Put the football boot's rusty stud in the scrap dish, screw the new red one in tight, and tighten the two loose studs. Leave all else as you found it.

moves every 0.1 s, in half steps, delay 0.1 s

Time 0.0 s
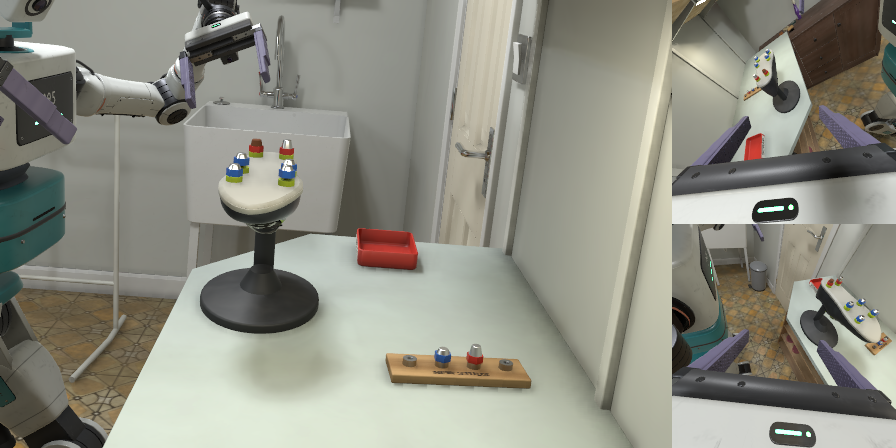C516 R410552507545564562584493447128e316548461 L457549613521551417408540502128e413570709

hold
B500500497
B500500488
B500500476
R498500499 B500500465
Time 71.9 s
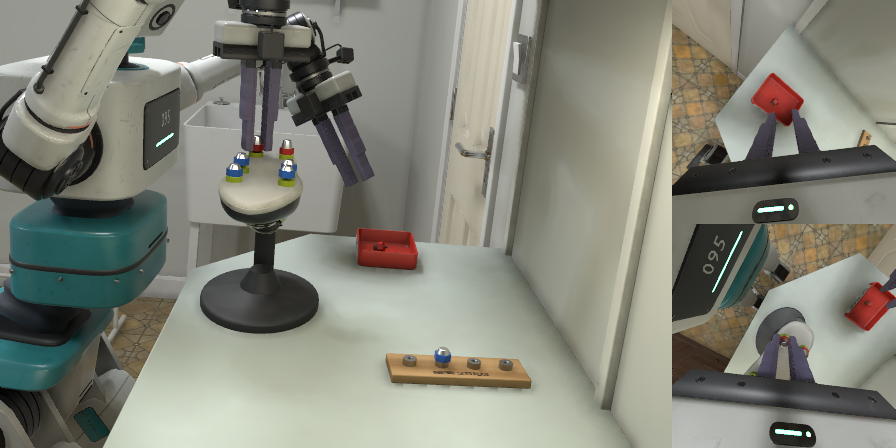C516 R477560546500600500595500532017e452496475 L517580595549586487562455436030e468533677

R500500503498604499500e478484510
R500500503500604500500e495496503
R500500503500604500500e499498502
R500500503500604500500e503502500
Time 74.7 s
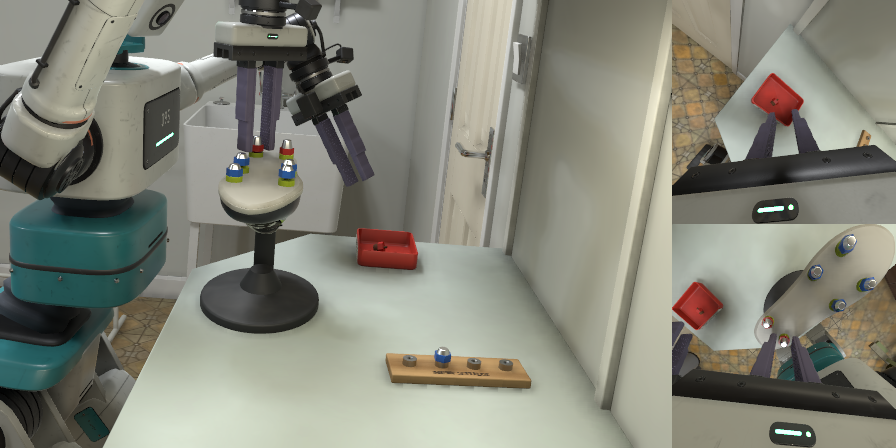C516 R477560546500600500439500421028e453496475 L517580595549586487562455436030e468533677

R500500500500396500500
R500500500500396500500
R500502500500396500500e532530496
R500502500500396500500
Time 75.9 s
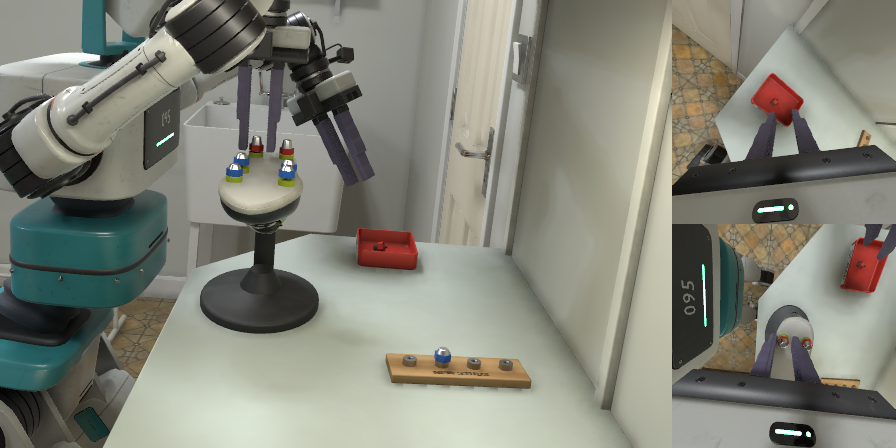C516 R477561546500600500598500519028e471514474 L517580595549586487562455436030e468533676

R500500500500396500500e496494499
R498500499500394500500e500502500
R500500500500394500500e502502501
R500500500500396500500e499498502
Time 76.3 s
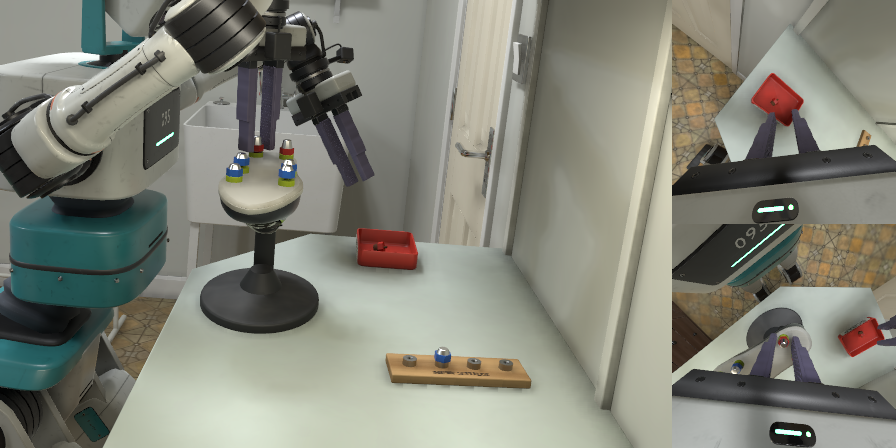C516 R477560546500600500562500578028e471513474 L517580595549586487562455436030e468533676

R500500500500396500500e502502501
R500500500500396500500e502502501
R500500500499396502500e499496502
R500500500500396500500e503500503
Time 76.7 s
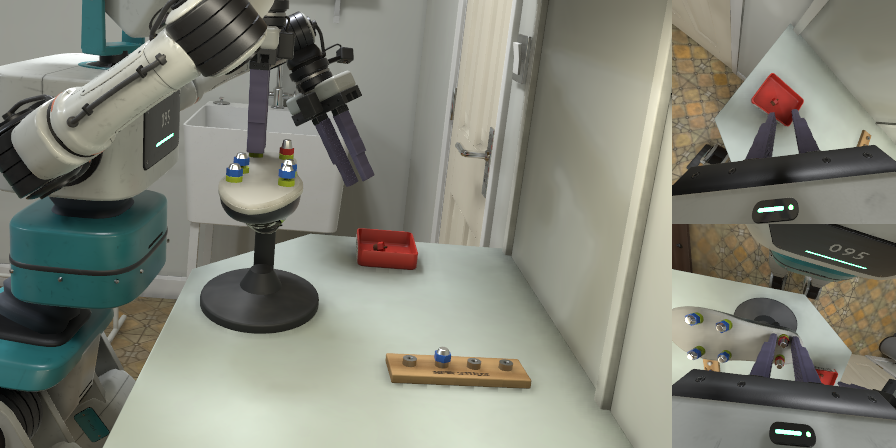C516 R477560546500600500487500599028e471514474 L517580595549586487562455436030e468533676

R500500500500396500500e502502501
R501502498500402500500e506508502
R500500500500440500500
R500500500500480500500
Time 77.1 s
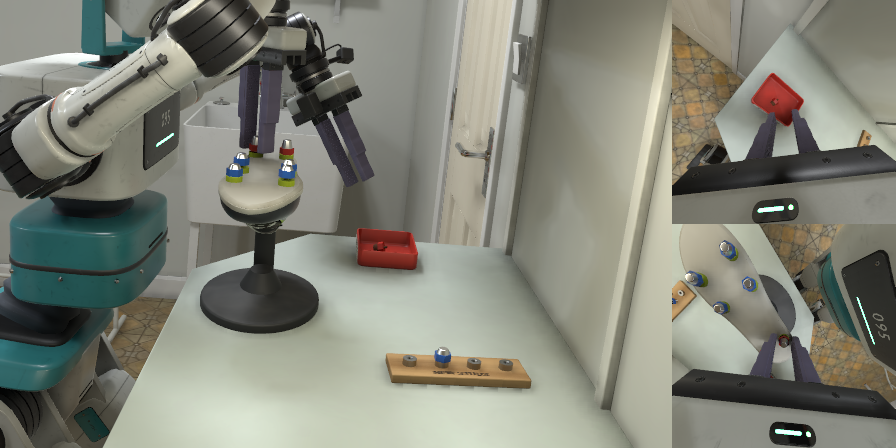C516 R477561546500600500421500561028e471515474 L517580595549586487562455436030e468533676

hold
R500500500498500499483
hold
R500500500500502500500
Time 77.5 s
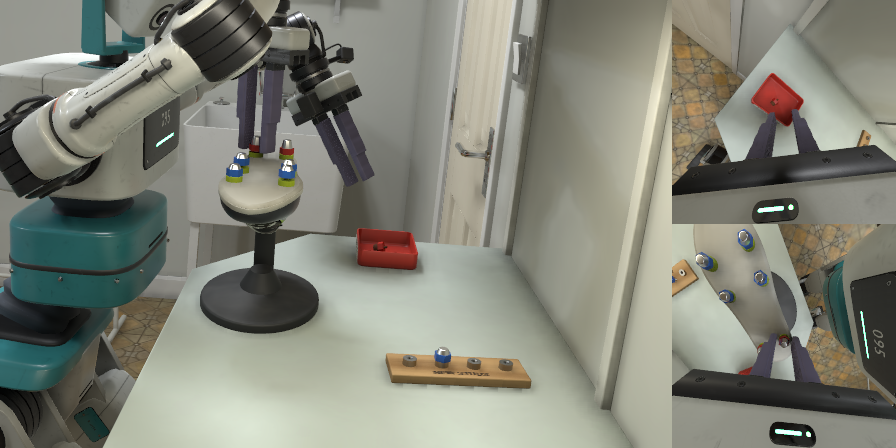C516 R477560546500600500415500553028e472515475 L517580595549586487562455436030e468533676

hold
hold
hold
R500500500500506500493
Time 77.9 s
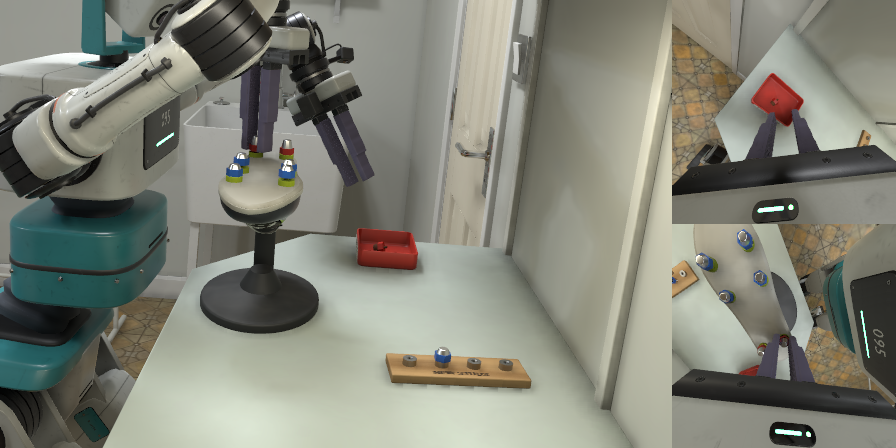C516 R477560546500600500416500554017e472515474 L517580595549586487562455436030e468533676

R500500500500544500504
R500500500500584500500e475472492
R500500500500602500500
R500500500500604500500e467466495
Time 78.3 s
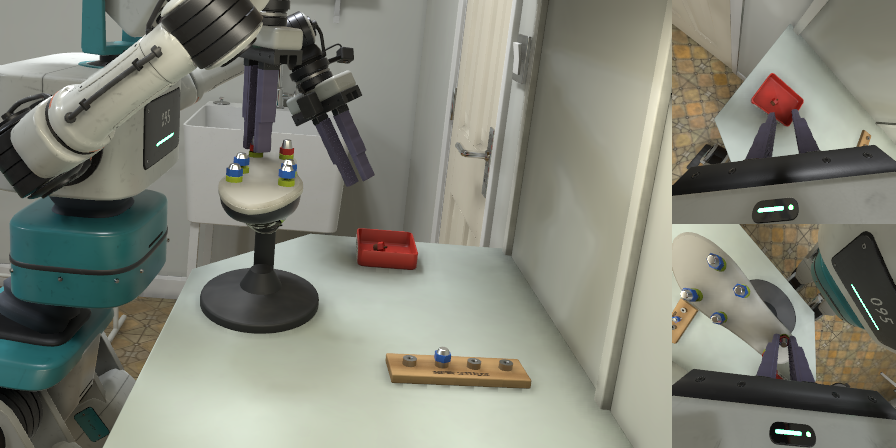C516 R477561546500600500446500584017e469512474 L517580595549586487562455436030e468533676

R499500502500604500500
R499500502501604498500e464468498
R499500502501604498500
R499500502500604500500e465466504
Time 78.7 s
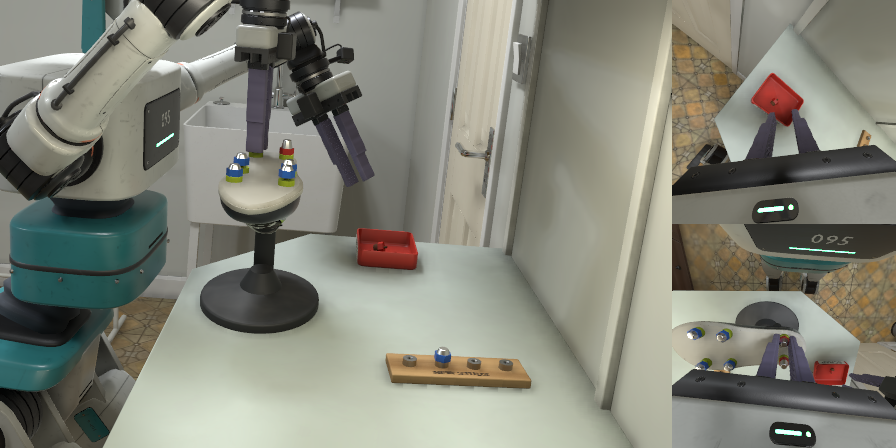C516 R477561546500600500523500597017e462505473 L518580595549586487562455436030e468533676

R499500502500604500500
R499500502500604500500e461468509
R499500502500604500500
R500500503498604499500e459468514
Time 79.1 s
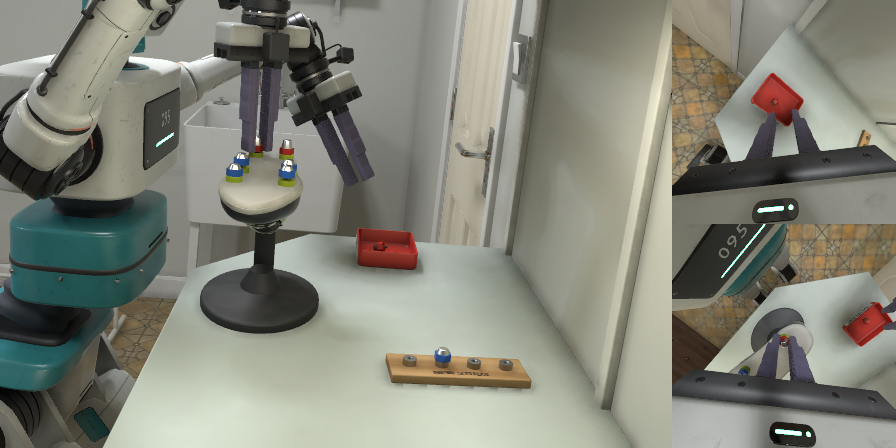C516 R477561546499600500586501550017e454498474 L517580595549586487562455436030e468533676

R500500503498604499500
R500500503500604500500e481486507
R500500503500604500500e496498502
R500500503500604500500e500500500
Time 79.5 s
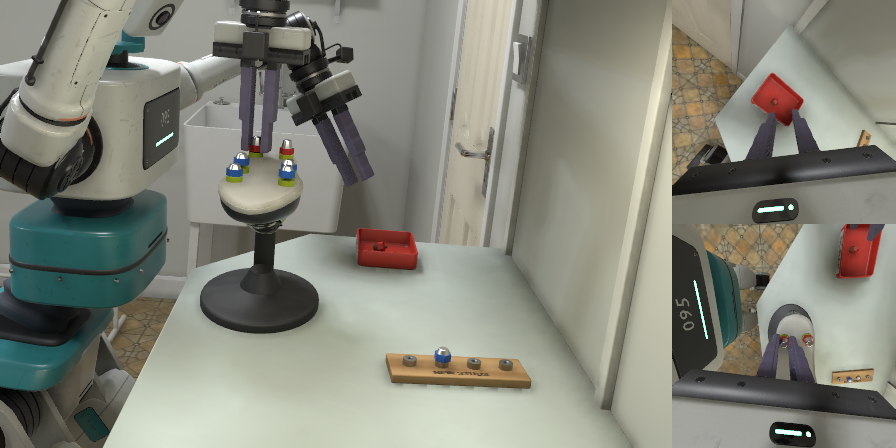C516 R477561546500600500596500473017e447492477 L517580595549586487562455436030e468533676

R500500503498604499500e500500500
R500500503500604500500e503502500
R502500501500604500500e500500500
R502500501500604500500e502500501
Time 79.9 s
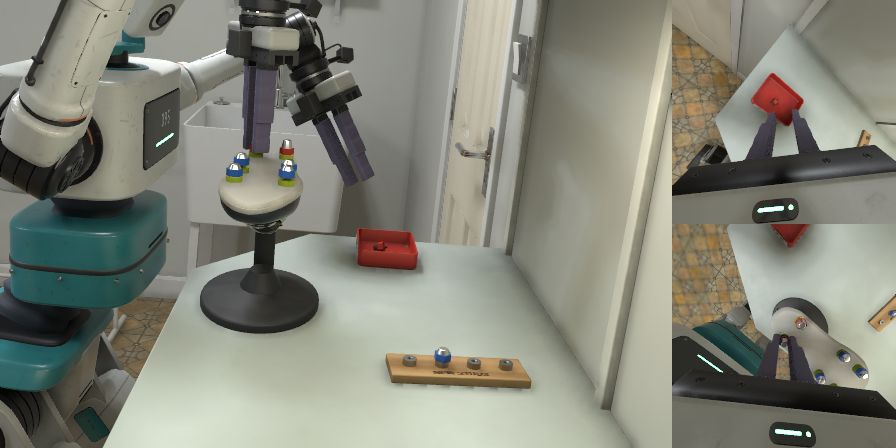C516 R476561546500600500547500412017e447492477 L517580595549586487562455436030e468533676

R502500501500604500500e502500501
R502500501500604500500e502500501
R502500501500604500500e506502500
R502500501500604500500e503502500
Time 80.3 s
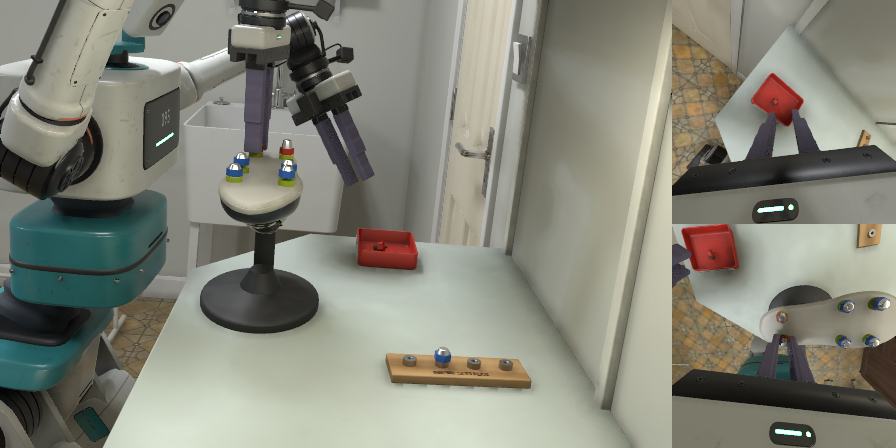C516 R476561546500600500459500409017e447492477 L517580595549586487562455436030e468533677

R502500501500604500500e497498503
R502500501500596500500e497498503
R502500501500560500500
hold
